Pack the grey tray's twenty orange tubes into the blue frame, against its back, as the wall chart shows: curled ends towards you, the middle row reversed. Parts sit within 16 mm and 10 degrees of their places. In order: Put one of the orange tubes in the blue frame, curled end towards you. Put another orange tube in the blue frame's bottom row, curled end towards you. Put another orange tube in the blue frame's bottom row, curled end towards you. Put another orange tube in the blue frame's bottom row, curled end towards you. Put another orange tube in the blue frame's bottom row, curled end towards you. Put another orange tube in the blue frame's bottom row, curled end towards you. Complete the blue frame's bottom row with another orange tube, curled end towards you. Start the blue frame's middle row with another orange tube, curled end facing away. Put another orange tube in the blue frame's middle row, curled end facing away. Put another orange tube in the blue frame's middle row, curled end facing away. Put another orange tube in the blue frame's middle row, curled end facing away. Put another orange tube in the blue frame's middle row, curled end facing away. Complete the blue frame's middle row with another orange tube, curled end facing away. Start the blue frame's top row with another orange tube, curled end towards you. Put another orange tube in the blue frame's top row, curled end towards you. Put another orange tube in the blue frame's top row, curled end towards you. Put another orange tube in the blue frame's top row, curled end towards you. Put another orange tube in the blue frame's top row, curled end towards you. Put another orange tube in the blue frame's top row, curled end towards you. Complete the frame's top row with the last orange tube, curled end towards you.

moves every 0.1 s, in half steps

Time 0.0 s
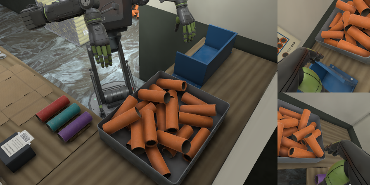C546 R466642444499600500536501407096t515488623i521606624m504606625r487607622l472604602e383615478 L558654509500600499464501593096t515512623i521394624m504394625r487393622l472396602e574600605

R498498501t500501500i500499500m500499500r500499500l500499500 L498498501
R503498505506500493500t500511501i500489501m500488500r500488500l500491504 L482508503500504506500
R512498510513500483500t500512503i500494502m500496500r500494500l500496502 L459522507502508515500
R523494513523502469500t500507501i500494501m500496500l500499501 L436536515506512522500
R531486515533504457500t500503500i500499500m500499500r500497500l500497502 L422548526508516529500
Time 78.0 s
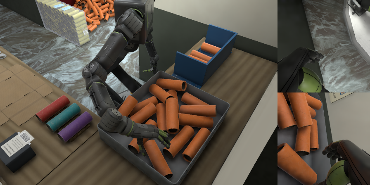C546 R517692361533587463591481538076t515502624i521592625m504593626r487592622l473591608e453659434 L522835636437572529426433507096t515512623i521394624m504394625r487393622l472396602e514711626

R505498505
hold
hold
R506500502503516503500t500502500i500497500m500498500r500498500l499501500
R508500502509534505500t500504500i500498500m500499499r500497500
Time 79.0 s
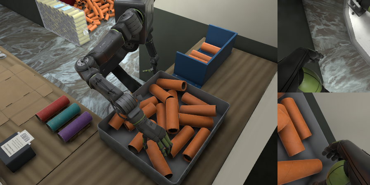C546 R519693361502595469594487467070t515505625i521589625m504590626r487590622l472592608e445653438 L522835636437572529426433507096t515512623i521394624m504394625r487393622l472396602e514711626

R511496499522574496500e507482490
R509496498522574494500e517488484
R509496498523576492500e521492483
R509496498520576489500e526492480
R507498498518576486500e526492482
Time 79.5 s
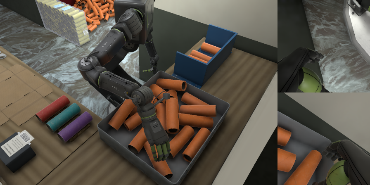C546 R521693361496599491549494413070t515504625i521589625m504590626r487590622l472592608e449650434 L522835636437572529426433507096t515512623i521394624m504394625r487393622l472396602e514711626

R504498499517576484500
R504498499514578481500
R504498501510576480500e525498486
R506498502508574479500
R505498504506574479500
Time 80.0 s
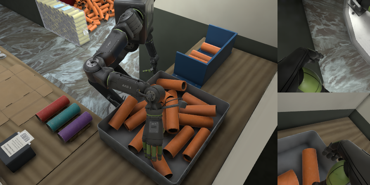C546 R522693361512599499478502402070t515504625i521589625m504590626r487590622l472592608e456648429 L522835636437572529426433507096t515512623i521394624m504394625r487393622l472396602e514711626

R505500504502574478500
R505498505498572477500
R505498505496572478500e524492488
R507500506493574479500
R507500506489572480500
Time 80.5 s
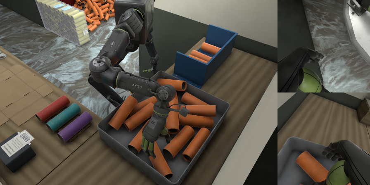C546 R523693362527594481422510438070t515504625i521589625m504590626r487590622l472592608e463645426 L522835636437572529426433507096t515512623i521394624m504394625r487393622l472396602e514711627

R507522506489560487500e531470486
R507556504492542492500e533464484
R507570496495522495500e535468485
R508564486499508498500e539478488
R508554477
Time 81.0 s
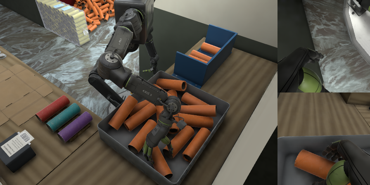C546 R525708359526591468409512461070t515504625i521589625m504590626r487590622l472592608e473638422 L522835636437572529426433507096t515512623i521394624m504394625r487393622l472396602e514711626

R507546475t500502500i500497500m500498500r500498500l500498501
R508542477t500511500i500488500m500488500r501500500l500488501
R511536484t500511500i500488500
R508522492t500506500i500499500m500493500l500494500e526502497
R504508499t500506499i500498500m500500499r499499500l500497499e506508500 Le499500502
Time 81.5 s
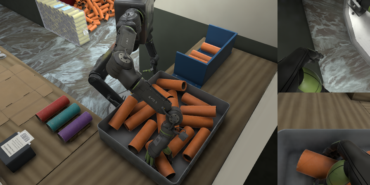C546 R526717355525591468409512461053t515513625i521581625m504579626r489590621l472581609e483636420 L522835636437572529426433507096t515512623i521394624m504394625r487393622l472396602e514711627

R502508499t501516498i500492499m500499499r499497501
Rt502525495i499486498m501496498r499496501l500499500
Rt501523496r499496501l500498500
Rt501524495i499483498m500492499l500497500
R506506502
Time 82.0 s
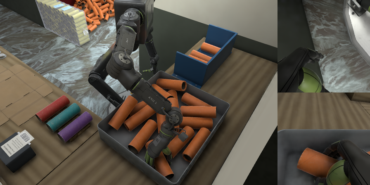C546 R526717355524592468409511461047t516517624i521580625m504578625r489587621l472579609e483637420 L522835636437572529426433507096t515512623i521394624m504394625r487393622l472396602e514711626

R507490506r498496501l500497500
R507466510t500522496i500485498m500494499l501497500
R509438526499484496500t500520496i500487498m501495499r499497500
R518418547501462496500t499517497i500488499m501496500r500498500
R526408563501442496500t499515498i500489499r500498500
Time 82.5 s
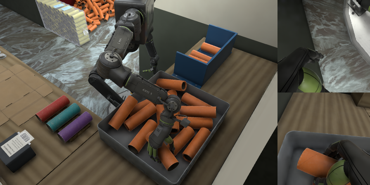C546 R530704362532591475418514444047t516516624i521579626m504578625r487582622l473578609e472636422 L522835636437572529426433507096t515512623i521394624m504394625r487393622l472396602e514711626

R532406571504428495500t499514498i500490499m500497500r500498500
R538408573505420495500t499513498r500498500
R542410574505418497500t499513498i500491499m500498499e442518527
R542416574505420497500r500498500
R543426575507420498500t499513498i500492499
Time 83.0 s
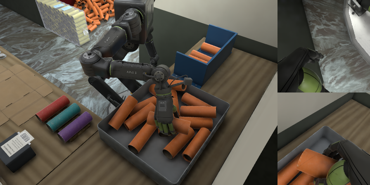C546 R540681383542590509477520405048t515515624i521579626m504577625r487579622l473578609e454640429 L522835636437572529426433507096t515512623i521394624m504394625r487393622l472396602e514711626

R543440575506420500500t499515498i500491499r500498500
R545450575506420500500r500498500
R547462578506418500500t500516498r500498500e512504493
R549472578506418502500r500498500e527502487
R549484576505420504500r500498500l500498501e536494481
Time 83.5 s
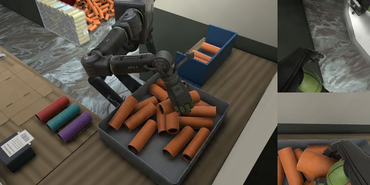C546 R551670405521589540548526416048t515515625i521579626m504577625r487577622l473578609e456640428 L522835636437572529426433507096t515512623i521394624m504394625r487393622l472396602e514711626

R549494576505420504500e548486478
R549498578505420505500t500515498r500498500l500499500e554486478
R550498581505422505500
R550498582503422505500
R549498584502420507500
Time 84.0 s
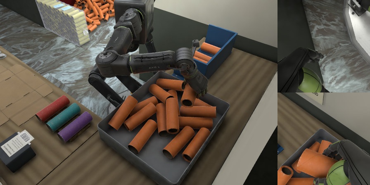C546 R562670427482587545591532473048t515515625i521579626m504577625r487576622l472578609e472635422 L522835636437572529426433507096t515512623i521394624m504394625r487393622l472396602e514711626

R549498584500422506500t500514498
R549498584500422506500
R547498586498422506500
R546498588498420506500
R544500587496420505500e614474517
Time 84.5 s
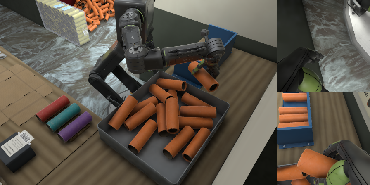C546 R574670449451585519582538542048t515515625i521579626m504577625r487576622l472578609e501629421 L522835636437572529426433507096t515512623i521394624m504394625r487393622l472396602e514711626

R544498589496422505500
R542496589495422505500
R539498590495422503500
R539500590493422502500
R538498587493422502500e604486567
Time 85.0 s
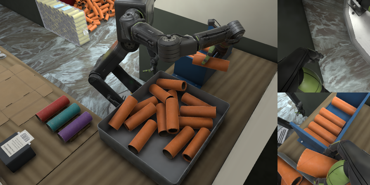C546 R585670471450583475531544584048t515515625i521579626m504577625r487576622l472578609e532624432 L522835636437572529426433507096t515512623i521394624m504394625r487393622l472396602e514711627

R535498589494422500500e599484576
R533498588494422500500e587488581
R532500586492422498500e578492584
R533498584492422498500e570490590
R531498583494422498500e559476593
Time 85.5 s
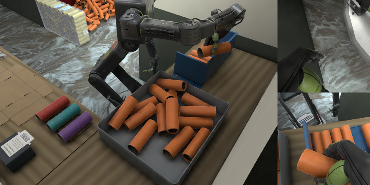C546 R596670494482580443466549580048t515515625i521579626m504577625r487576622l472578609e556621455 L522835636437572529426433507096t515512623i521394624m504394625r487393622l472396602e514711627

R529498583495420496500e549474593
R529498581493422494500e538482587
R530498579496420493500e533488584
R528498577496420493500e523494573
R529498573496422493500e517492567
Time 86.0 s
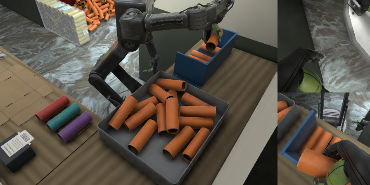C546 R606670516531577444424555533048t515515625i521579626m504577625r487576622l472578609e566617478 L522835636437572529426433507096t515512623i521394624m504394625r487393622l472396602e514711626

R529498573498422493500e512490561
R532498571500422494500
R532498571500420492500
R532498571500420492500
R532498569502422492500
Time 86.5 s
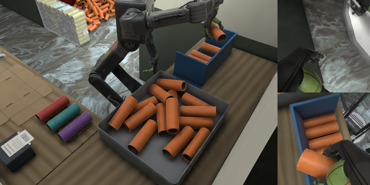C546 R617670538565573481425560473048t515515625i521579626m504577625r487576622l472578609e568615492 L522835636437572529426433507096t515512623i521394624m504394625r487393622l472396602e514711626

R535500568502422492500
R535524562502426492500e507528512
R530556554504436495500e512560508
R519582535503458497500e512580501
R509596513501482498500e508588500
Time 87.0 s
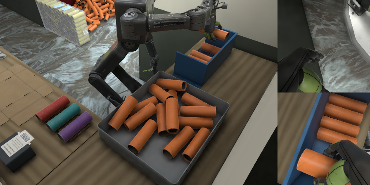C546 R625684553568570520452564440048t515515625i521579626m504577625r487576622l472578609e570627495 L522835636437572529426433507096t515512623i521394624m504394625r487393622l472396602e514711627

R500584500e501570498
R497560497e499550498
R497532497e498530499
hold
hold
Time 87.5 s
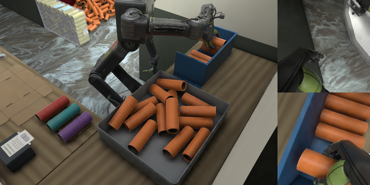C546 R625695553568570520452564440048t515515625i521579626m504577625r487576622l472578609e570639495 L522835636437572529426433507096t515512623i521394624m504394625r487393622l472396602e514711626

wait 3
R497498497
R495498496
R495496496
hold
hold
